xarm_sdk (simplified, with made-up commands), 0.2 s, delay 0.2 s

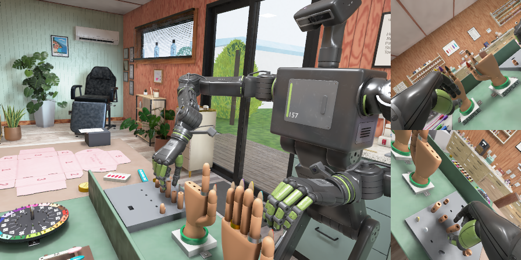R 488 -181 884, 1 1 -100, 95 31 1, 17, tips 15 24 124, 16 68 125, 6 43 74, -10 40 66, -21 39 60. L 451 176 940, 63 -19 -75, -72 21 -66, 8, tips 15 -36 124, 21 -58 125, 4 -58 125, -12 -58 122, -28 -60 109. Camera 858 461 1218, -57 -80 -21, -82 57 6
right.set_servo_cartesian([488.1, -180.9, 883.6, 179.4, -0.4, 108.1])
right.set_gripper_position(147)
right.move_thumb(15.2, 24.3, 123.9)
right.move_index(15.5, 68.4, 125.2)
right.move_middle(6.4, 43.4, 74.0)
right.move_ring(-9.8, 40.2, 66.2)
right.move_little(-21.4, 39.2, 59.8)
left.set_servo_cartesian([451.3, 176.2, 940.0, -138.6, -0.2, -106.5])
left.set_gripper_position(68)
left.move_thumb(14.8, -35.8, 124.2)
left.move_index(21.0, -58.4, 125.0)
left.move_middle(4.1, -58.5, 125.3)
left.move_ring(-12.5, -58.5, 121.9)
left.move_little(-27.8, -60.5, 109.0)

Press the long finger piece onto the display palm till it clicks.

right.set_servo_cartesian([489.5, -182.9, 884.5, 179.4, -0.3, 108.1])
right.set_gripper_position(87)
right.move_thumb(15.2, 28.3, 123.4)
right.move_index(15.5, 64.9, 124.7)
right.move_middle(6.3, 43.3, 73.3)
right.move_ring(-9.8, 40.2, 65.2)
right.move_little(-20.8, 39.2, 59.2)
left.set_servo_cartesian([451.2, 176.0, 940.1, -138.6, -0.2, -106.5])
left.set_gripper_position(67)
left.move_thumb(14.6, -35.5, 123.7)
left.move_index(21.0, -58.5, 125.0)
left.move_middle(4.1, -58.4, 125.9)
